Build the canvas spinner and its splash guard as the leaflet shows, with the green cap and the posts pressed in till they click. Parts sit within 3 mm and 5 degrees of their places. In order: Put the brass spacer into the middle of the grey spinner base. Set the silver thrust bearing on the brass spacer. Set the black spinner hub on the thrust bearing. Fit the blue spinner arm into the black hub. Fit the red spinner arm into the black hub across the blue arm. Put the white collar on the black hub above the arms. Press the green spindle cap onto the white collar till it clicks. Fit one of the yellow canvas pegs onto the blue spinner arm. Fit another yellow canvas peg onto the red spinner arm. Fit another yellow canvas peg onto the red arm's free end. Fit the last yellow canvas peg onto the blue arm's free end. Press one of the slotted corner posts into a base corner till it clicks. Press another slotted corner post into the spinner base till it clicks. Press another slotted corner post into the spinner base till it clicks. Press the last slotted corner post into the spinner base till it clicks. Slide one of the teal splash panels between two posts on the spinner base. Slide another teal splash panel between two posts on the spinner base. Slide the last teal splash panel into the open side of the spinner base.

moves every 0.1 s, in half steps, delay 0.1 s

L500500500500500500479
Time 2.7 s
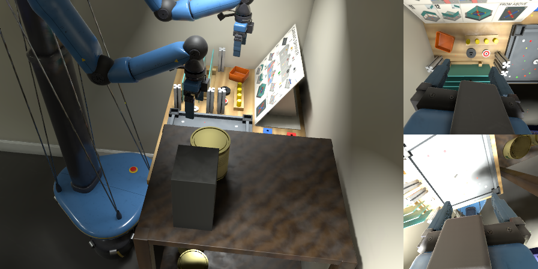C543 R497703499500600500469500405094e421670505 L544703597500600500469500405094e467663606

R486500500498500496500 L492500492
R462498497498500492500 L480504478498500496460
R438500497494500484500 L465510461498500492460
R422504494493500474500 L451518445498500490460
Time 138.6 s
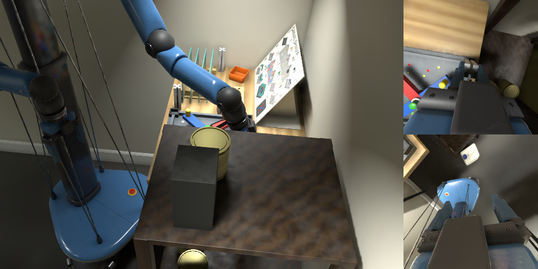C543 R398716459512599492444500417094e324666508 L544725466538593496488500401029e468658526

L501508502
L500508500
L500506500
L498506501
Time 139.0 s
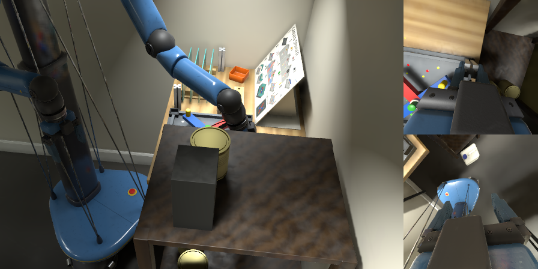C543 R398716459512599492444500417094e325666508 L544726467538593496488500401029e468658526

L498508501
hold
hold
hold
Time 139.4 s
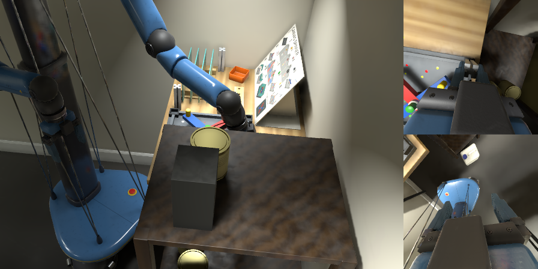C543 R398716459512599492444500417094e325666508 L544728467538593496488500401029e468658526

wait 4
L501500502
L501504502
L498508501
L498510501
L500512500
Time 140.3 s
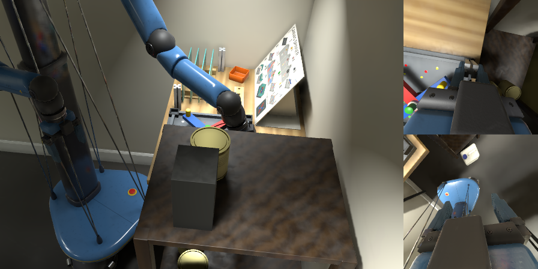C543 R398716459512599492444500417094e324666508 L544729467538593495488500401029e468657526

L500512500
L499512502
L499516502
L501522502
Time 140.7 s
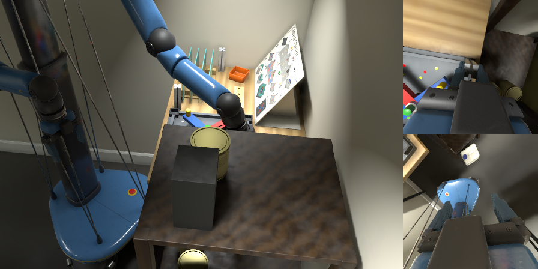C543 R397716459512599492444500417094e325666508 L544730467538592495488500401029e469656525

L501526502
L501532502
L499536502
L499540502
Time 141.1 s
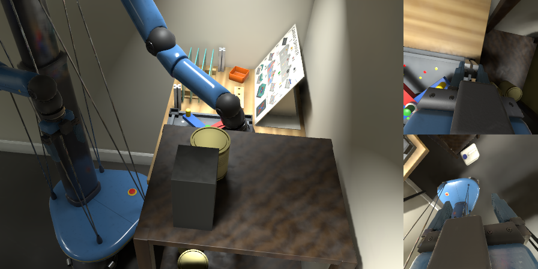C543 R397716459512599492444500417094e324666508 L544730466538592496488501401029e470655524

L499546504
L499550504
L507506496502500501500
hold
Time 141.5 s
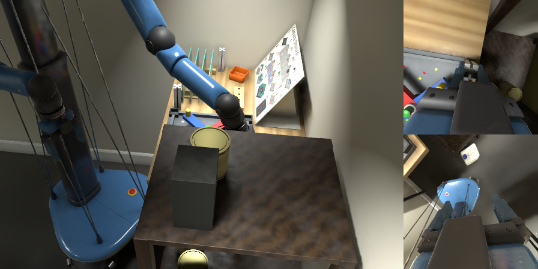C543 R396716460512599492444500417094e324666508 L544730467539592495488500401029e470655524

hold
hold
hold
R503502497
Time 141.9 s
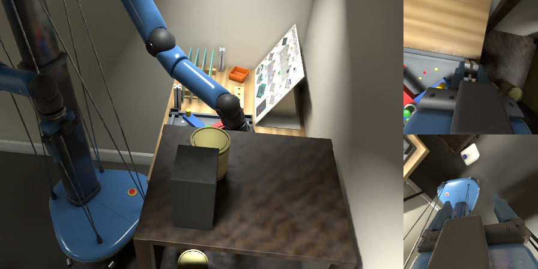C543 R397716459512599492444500417094e325667508 L544730467539592496488500401029e469656525

L503504497
hold
hold
hold
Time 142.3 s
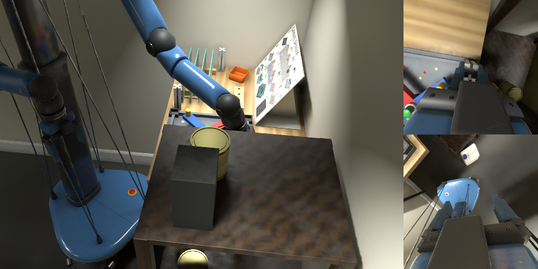C543 R397716459512599492444500417094e325666508 L544730467539592496488501401029e469656525

L505504497500500500516
hold
hold
hold
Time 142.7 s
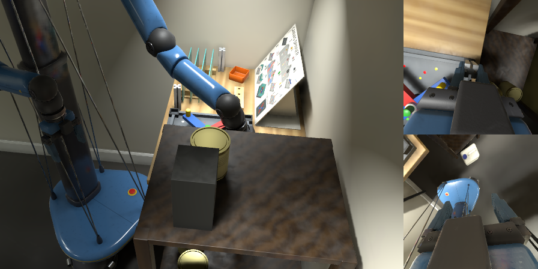C543 R397716459512599492444500417094e325666508 L544730467539592496488501401029e469656525

hold
hold
L496494501
L498472501
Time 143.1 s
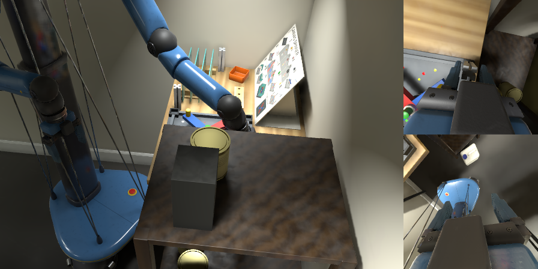C543 R398716459512599492444500417094e325666508 L545731466538592496488501401045e469656524

L501452504
L496456526501500502500
L491472554501498504503
L486486580500496508500
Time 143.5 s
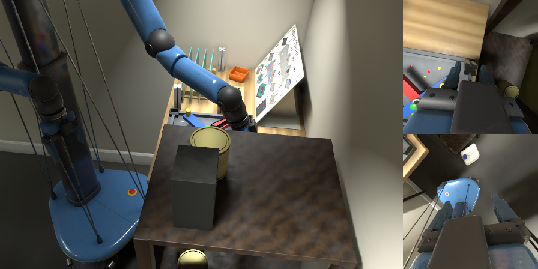C543 R397716459512599492444500417094e325666508 L545723468538592496488500401045e467659528

L481492600501494512500
L478498607502492514500
L479502609502492514500
L478504607502492514500
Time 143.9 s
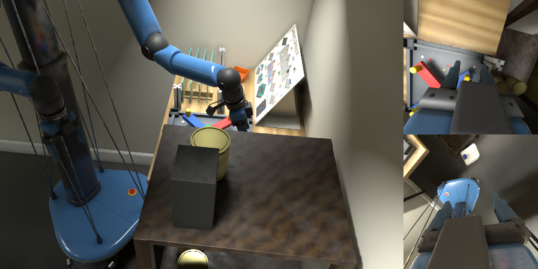C543 R398716459512599492444500417094e325666508 L541721488531595497492500400048e461669541

L478506607502492514500
L478506607502492514500
L478506607502492514500
L478506607502492514500
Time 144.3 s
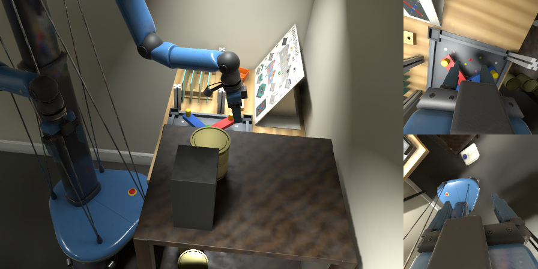C543 R398716459512599492444500417094e325666508 L536722512521598499497500400048e456674553

L478508605502492514500
L478508605500492515500
L478510605500492515500
L480512604502492514500
